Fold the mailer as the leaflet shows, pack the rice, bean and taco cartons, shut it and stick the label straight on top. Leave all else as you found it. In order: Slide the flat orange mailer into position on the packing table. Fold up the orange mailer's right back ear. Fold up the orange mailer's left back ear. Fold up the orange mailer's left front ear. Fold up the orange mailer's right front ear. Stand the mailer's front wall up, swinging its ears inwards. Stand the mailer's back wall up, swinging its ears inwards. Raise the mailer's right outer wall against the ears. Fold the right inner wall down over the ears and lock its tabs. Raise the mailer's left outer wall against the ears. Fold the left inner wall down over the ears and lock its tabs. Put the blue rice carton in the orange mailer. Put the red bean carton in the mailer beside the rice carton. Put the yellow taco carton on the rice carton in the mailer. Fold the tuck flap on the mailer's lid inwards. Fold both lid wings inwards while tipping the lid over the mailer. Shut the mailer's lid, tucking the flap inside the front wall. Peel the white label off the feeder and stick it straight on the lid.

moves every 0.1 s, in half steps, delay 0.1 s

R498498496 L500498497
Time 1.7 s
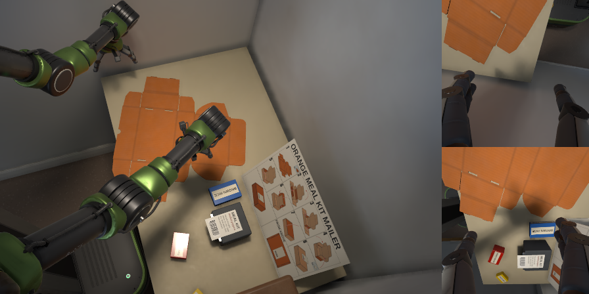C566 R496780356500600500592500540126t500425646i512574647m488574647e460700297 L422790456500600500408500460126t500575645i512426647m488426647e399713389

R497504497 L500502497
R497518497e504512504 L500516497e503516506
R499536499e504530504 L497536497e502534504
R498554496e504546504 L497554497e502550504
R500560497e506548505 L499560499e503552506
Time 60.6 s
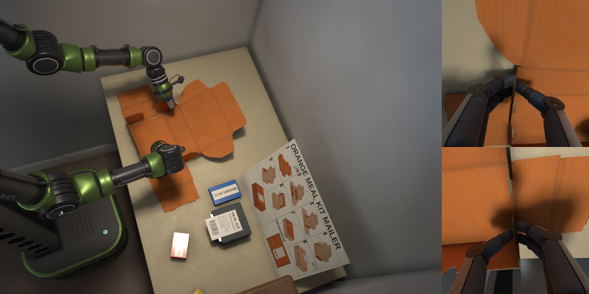C566 R469819363491599495542499409000t500492644i512506646m488507645e410736311 L474817431525597505540495408000t500506644i512493646m488493646e376732413

L472490483522498457500
L472494485522498457500
L472498483522498457500
L472500483522498455500
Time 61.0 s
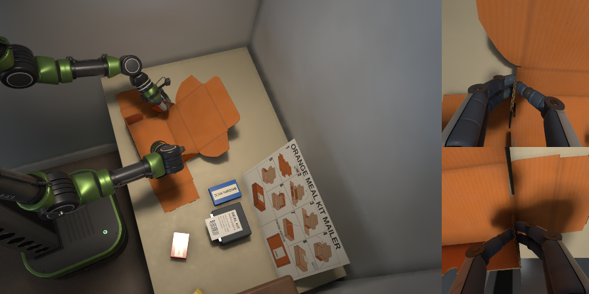C566 R469819363490599495542499409000t500492644i512506646m488507646e410736311 L471815429547586518540497408000t500506644i512493646m488493646e359737406

L471500482522498455500
L471502482522498455500
L471504482522498457500
L472508483522498457500
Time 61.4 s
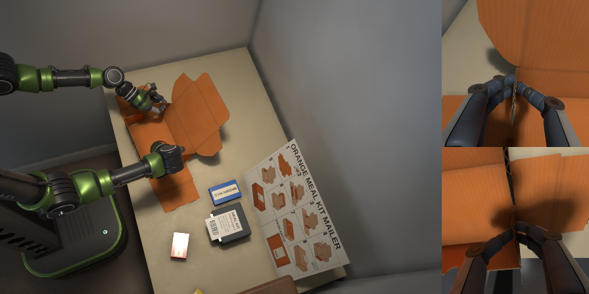C566 R469819363490599495542499409000t500492644i512506646m488508646e410736311 L467814427567569528541498409000t500506644i512493646m488493646e348739402

L472512485522498457500
L472514485522498457500
L476512489517498466500
hold
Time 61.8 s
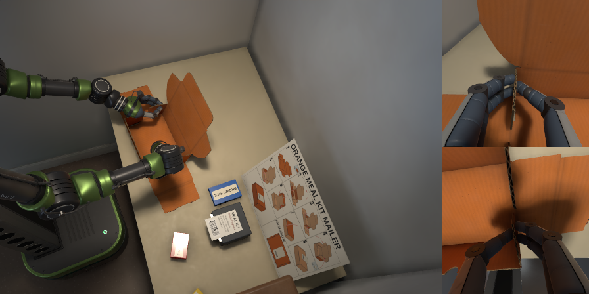C566 R469819363490599495542499409000t500492644i512506646m488508646e410736311 L463816424581547536541500409000t500506644i512493646m488493646e343739400

L492504499504500491500
hold
Rt500512494m500488495
L498502499
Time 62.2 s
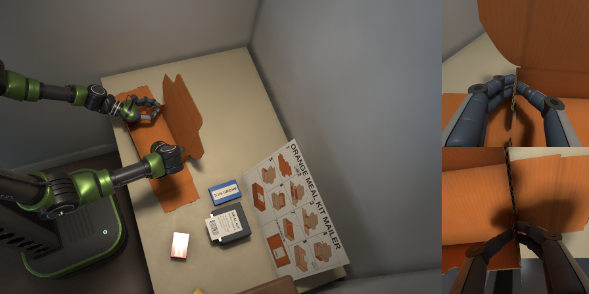C566 R469819363490599495542499409000t500492644i512506646m488508646e410736311 L462816424583541538542500409000t500506644i512493646m488493646e344739400

Lt500474484m500523488
L496504498499498502500t500478487i500520489m500519490
L496506498498498505500t500482490i500518491m500517492
L493508497497498507500t500484491i500516492m500515493
L489510495496498509500t500485493i500515493m500514494
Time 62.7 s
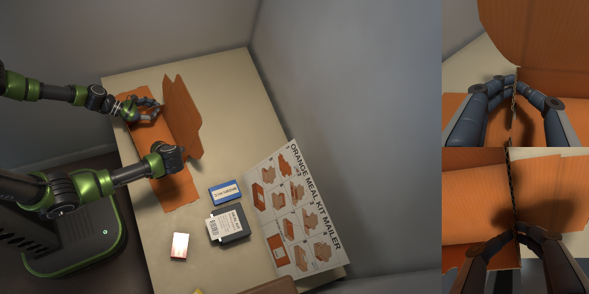C566 R469819363490599495542499409000t500492644i512506646m488508646e410736311 L462816424582543538542500409000t500507644i512493646m488493646e343739400

L485512493496498509500t500486494i500513494m500513495
L484514491496498509500t500487494m500512495
L486514492496498509500i500512495
Lt500487494
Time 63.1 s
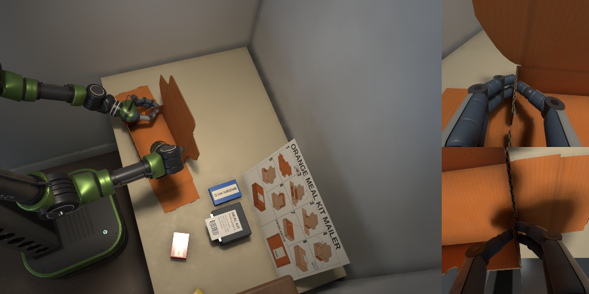C566 R469819363490599495542499409000t500492644i512506646m488508646e410736311 L460816423580547538543500410000t500507644i512493646m488493646e341739400

L490512498t500488494i500511495m500511494
hold
hold
Lm500511495
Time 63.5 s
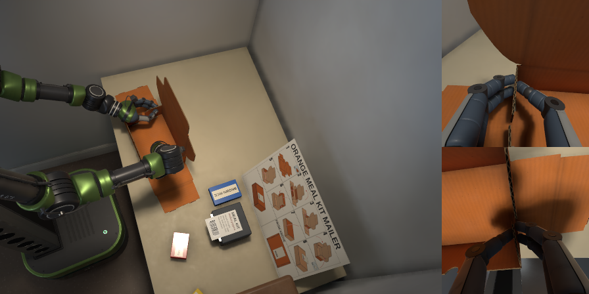C566 R469819363490599495542499409000t500492644i512506646m488508646e410736311 L460817423579548538544500410000t500507644i512493645m488492646e341739400

L496508498500500500500t500488495
L498508499502500495500
L496508498504500491500
L495510498506500487500
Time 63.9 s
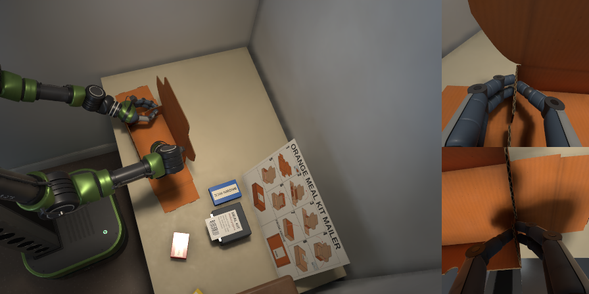C566 R469819363490599495542499409000t500492644i512506646m488508646e410736311 L460817423581544539544500410000t500507644i512493645m488492646e341739400

L491512496507500485500
L489514495507500485500
L491514496506498487500
hold
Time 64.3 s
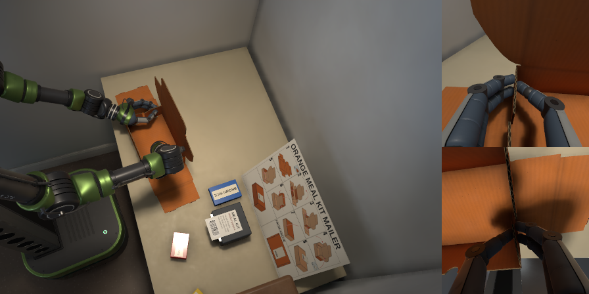C566 R469819363490599495542499409000t500492644i512506646m488508646e410736311 L459817422584536541544499410000t500507645i512493646m488492646e343739400

L494512499503500497500
L492512499503500497500t500487494i500510496
hold
L494510499
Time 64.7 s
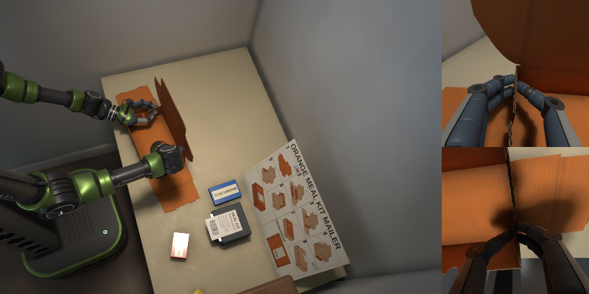C566 R469819363490599495542499409000t500492644i512506646m488508646e410736311 L459817422584536541544500410000t500507644i512492646m488492646e343739400

Rt500507497i500495498m500493498 Lt500482490i500515493m500515493
Rt500501500i500499500m500499500 Lt500473482i500523488m500523487
Rt500499500i500501500m500501500 Lt500472481i500524487m500524487
Rt500498500i500503500m500502500
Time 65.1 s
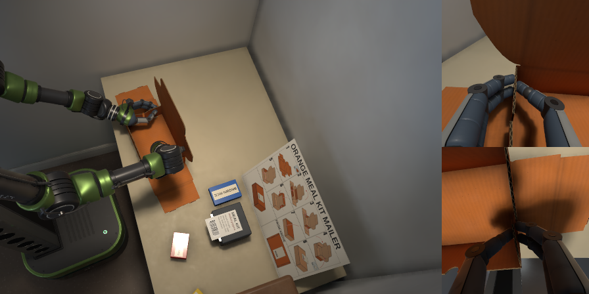C566 R469819363490599495542499409000t500491645i512507646m488509646e410736311 L459817422584536541544500410000t500506644i512493646m488492646e343739400

Rt500497500i500504500m500503500
Rt500493500i500508500m500506500
Ri500507500m500507500
Rt500495500i500506500m500505500
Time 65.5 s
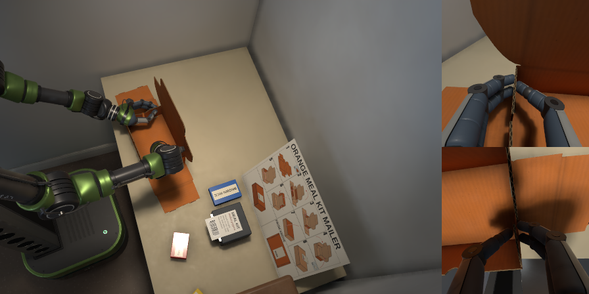C566 R469819363490599495542500409012t500485645i512514646m488515646e410736311 L459817422584536541544500410000t500506644i512493646m488492646e343739400

Rt500497501
hold
R500490500t500492500i500507500m500507500
R504462502t500493500
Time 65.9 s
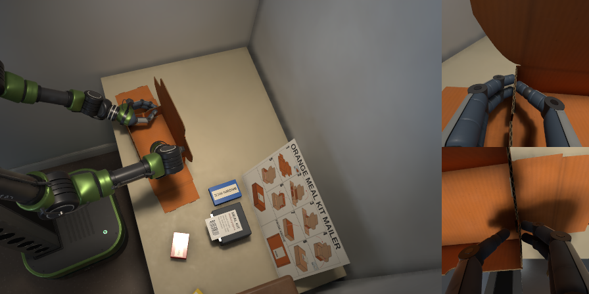C566 R469819363491599496542500409021t500480645i512518646m488518646e410736311 L459817422584536541544500410000t500506644i512493646m488492646e343739400

R504440495503498497500t500494500i500506500
R502434481512492492500t500489500i500511500m500511500
R497448468521484483500t500489500i500511500m500511500
R494468460528480477500
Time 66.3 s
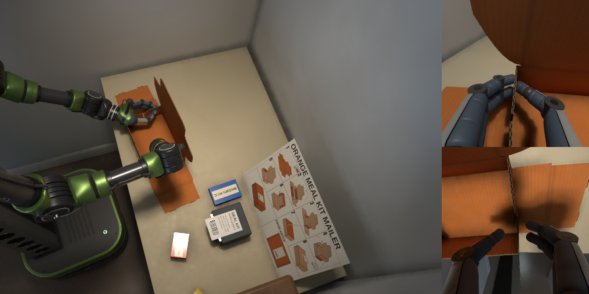C566 R470809361495600501546503411044t500468645i512530646m488530646e405737307 L459817422584536541544500410000t500506644i512493646m488492646e343739400

R495486458532478473500
R495496458531480470500
R494502460532482468500
R491504461531484466500
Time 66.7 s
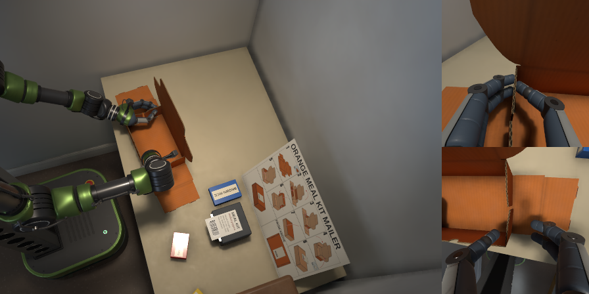C566 R469807354511597520557510419052t500465645i512534646m488534646e394739301 L459817422584536541544500410000t500506644i512493646m488492646e343739400

R489506460530484463500 L494510499
R488508459528486462500
R488510459527488460500
R486514458525492459500
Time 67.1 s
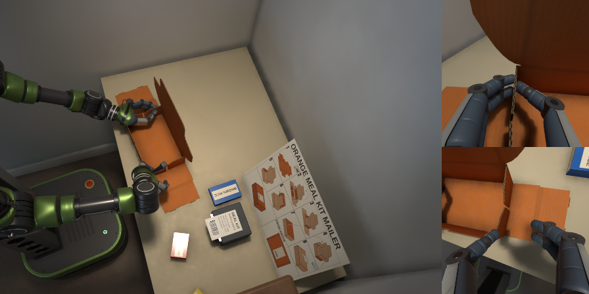C566 R468808348528588538566510426052t500465645i512534646m488534646e382739298 L459817422584536541544500410000t500506644i512493646m488492646e343739400

R485516460522494455500
R481518459521494454500
R481520459519496454500
R479522460516498455500
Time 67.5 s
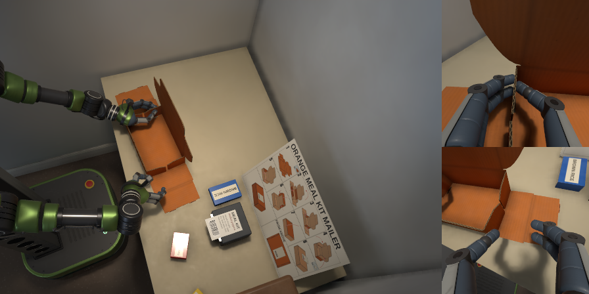C566 R466811341548572550571502429052t500465645i512534646m488534646e372737299 L459817422584536541544500410000t500506644i512493646m488492646e343739400

R479522460512500453500 L494510499499500493500
R477524459511500452500 L492510503492500490500
R477524459509502451500 L490508507484498486500
R477526459507502450500 L490508508479498484500
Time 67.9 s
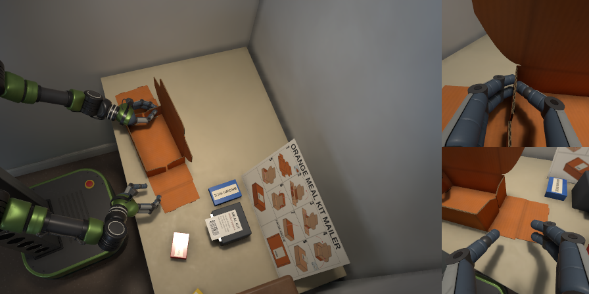C566 R462814334565552555569488429052t500465645i512534646m488534646e367736303 L459817422585536539544495410000t500506644i512493645m488492646e344739400

R481530465504504453500 L489508510477498483500
R489538475502504461500 L489508510478498481500
R499538487501504474500 L489508510477500483500
R504526495499502487500 L490508508477500483500
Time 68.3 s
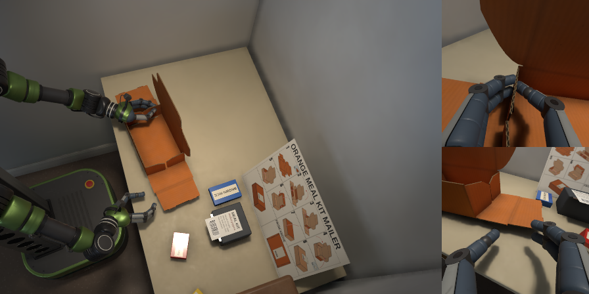C566 R460820329577534554563473427052t500465645i512534646m488534646e370737306 L458817424587536535544479413000t500506644i512494645m488492647e346739401

L490508508479500484500
Li500522488m500526486
hold
R498500499
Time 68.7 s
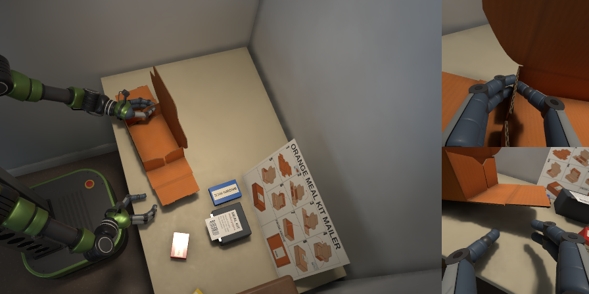C566 R461821329578532554562472427052t500465645i512534646m488534646e371737306 L457818425588535532543468415000t500506644i512494645m488491647e348739402

hold
hold
R527504512503500493500
R554508526507500485500
R576512536509500480500
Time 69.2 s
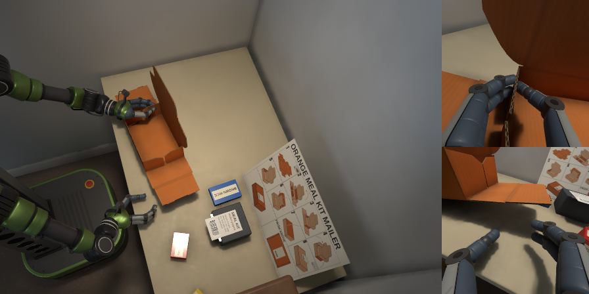C566 R463821330578530554562471427052t500465645i512534646m488534646e375738304 L457818425588535532543468415000t500506644i512494645m488491647e348739402

R579512538510500478500
R579512538510498478500 L498506495510500498500
R576512536509498480500 L500506491519502502500
R554508526 L501506487526504505500
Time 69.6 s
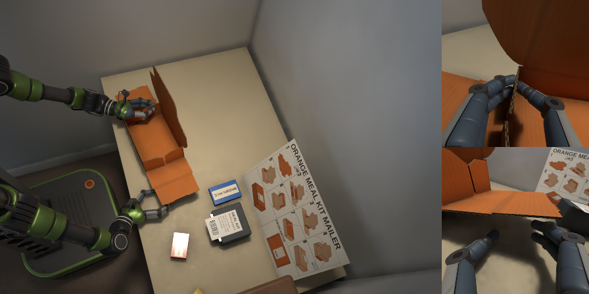C566 R476823336581517556558468425052t500465645i512534646m488534646e394739299 L458818425588535532543470415000t500506644i512494645m488491647e347739402

R527504512502500495500 L502506486528506506500
L502508486530506507500
R499498502499500497500t500498500i500503500m500502500 L500508485530506507500
R497490507487502490500 L500508485530506507500
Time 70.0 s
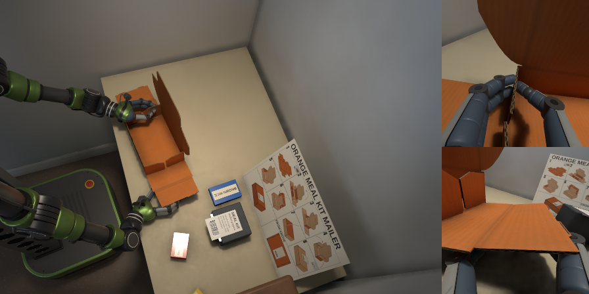C566 R482824339582512556557467424052t500465645i512534646m488534646e401738299 L459817423587535535542486410000t500506644i512494646m488492646e345739401

R495480515476506480500t500497500i500505500m500504500 L500510485528506506500
R491472520467508472500 L499510488521504503500
R489468524465508466500t500496500i500505500m500504500
R490470526465506466500t500496500i500504500
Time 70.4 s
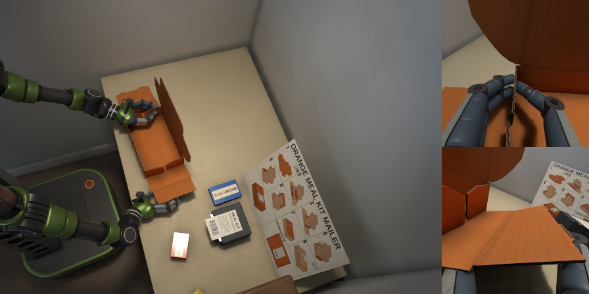C566 R481821341585510552550451429059t500462645i512538646m488537646e388739300 L459817421586536537540501408000t500506644i512492646m488493646e343739400

R492472527465502466500t500495500i500504500m500503500
R495474526469492466500t500495500
R498474523473480468500t500495500i500503500m500503500
R501476522476472470500
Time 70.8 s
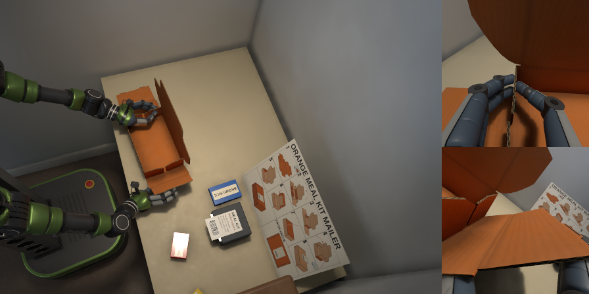C566 R480816345585503552538429441067t500457645i512542646m488540646e381738299 L459817421585536538540501408000t500506644i512493646m488493646e343739400

R502476521476470470500t500497500i500503500m500502500
R501478522476470471500i500502501
R501480522474470471500t500498500i500501500m500502500
R500482524473468472500
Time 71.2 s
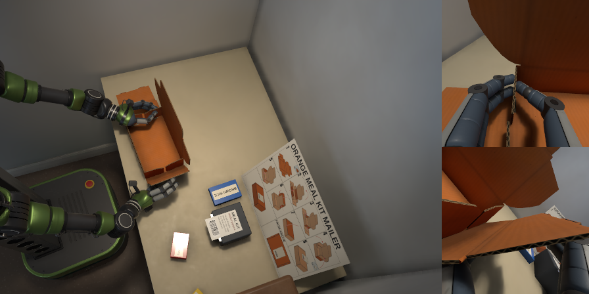C566 R480812349575497566533415459073t500454645i512545647m488542646e382739299 L459817421585536538540501408000t500506644i512493646m488493646e343739400

R500484524472468474500
R501484522471470476500
R499486522469470475500m500501500
R499486522469470477500t500500501
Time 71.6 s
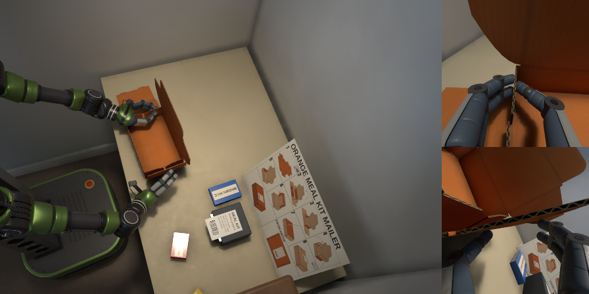C566 R479809353561499579525405479074t500453645i512544646m488543646e383739299 L459817421585536538540501408000t500506644i512493646m488493646e343739400

R496488523466470478500t500501500
R498488523465470480500t500502500
R496490523464470482500t500501500i500501501
R498490523464470484500m500501500
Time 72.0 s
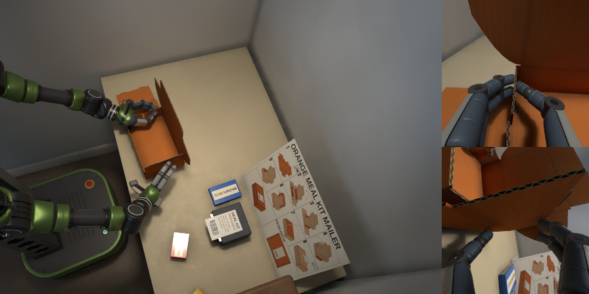C566 R478807357547509588514401502073t500454645i512545646m488544646e383739299 L459817421585536538540501408000t500506644i512493646m488493646e343739400

R498492523465472486500
R499494517475480491500
hold
hold
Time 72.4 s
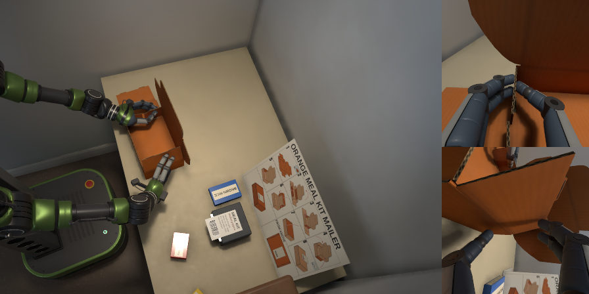C566 R478806361534522591505402522074t500454646i512545647m488545646e384739299 L459817421585536538540501408000t500506644i512493646m488493646e343739400

hold
R489500500491500496500
R483500499482498492500m500499501
R480500504472490489500i500499499m500500501
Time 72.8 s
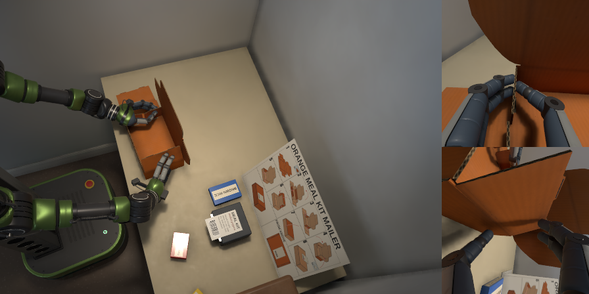C566 R477806361534524591504403525074t500454646i512545647m488545646e382738298 L459817421585536538540501408000t500506644i512493646m488493646e343739400

R490500513466482489500i500501499m500499500
R496502518461478489500t500504500i500498500m500497500
R502504521458478490500t500508499i500494500m500493499
R502504521456478491500t500514499i500489500m500489499
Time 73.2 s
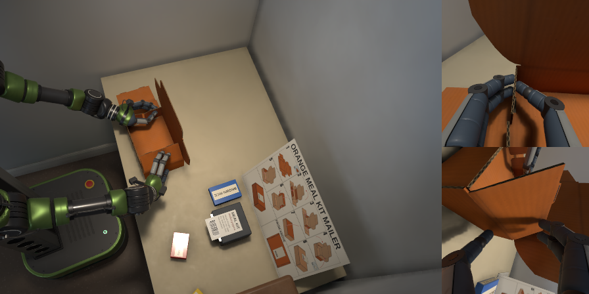C566 R475807363527540587494410543071t500456646i512546646m488543647e382738297 L459817421585536537540501408000t500506644i512493646m488493646e343739400

R502506521456478491500t500512498i500488499m500490499
R501508518456480491500t500496500i500497500m500503500
R500510515456482491500t500494501i500498500m500504501
R500512515456482491500t500494502i500498501
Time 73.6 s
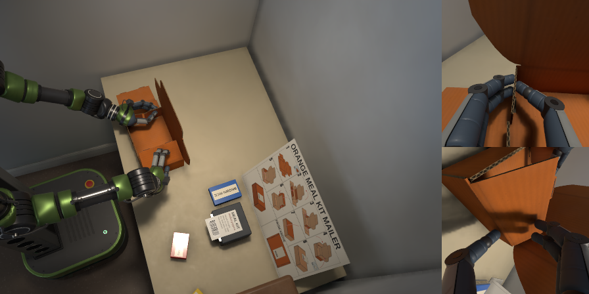C566 R475809365520560577483424563058t500463645i512540646m488536646e387739298 L459817421585536537540501408000t500506644i512493646m488493646e343739400

R501512513456482491500t500501500i500496500m500498500
R501514513455484493500t500506500m500496500
R502514510455486493500t500514498i500491499m500490499
R501516507459486494500t500523494i500482497m500482497
